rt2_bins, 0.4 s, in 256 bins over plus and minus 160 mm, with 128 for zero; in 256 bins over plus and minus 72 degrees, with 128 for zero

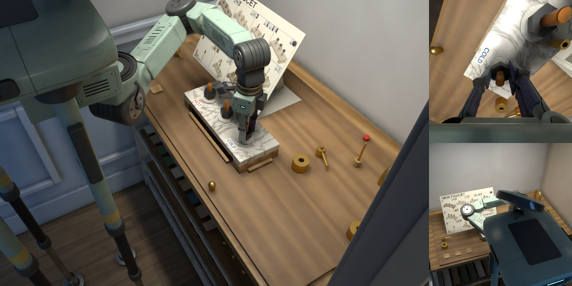R 519 -161 101, 0 0 -100, 80 59 0, 33. Base. Camera 80 -755 838, 34 59 -73, 87 -50 0

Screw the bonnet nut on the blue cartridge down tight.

0 128 128 128 128 128 112 152 128 128 128
